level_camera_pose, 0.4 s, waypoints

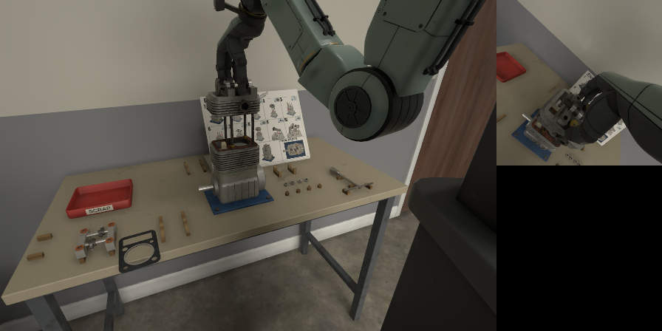R -41 108 699, 1 100 0, -49 0 87, 72, tips 20 10 149, 26 105 150, 7 97 150, -17 98 146. Base. Camera 1218, -1 45 90, 100 1 0
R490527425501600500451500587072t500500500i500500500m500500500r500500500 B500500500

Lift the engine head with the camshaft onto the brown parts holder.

R490520425501600500451500587056t501543491i501475497m499487497r501495499
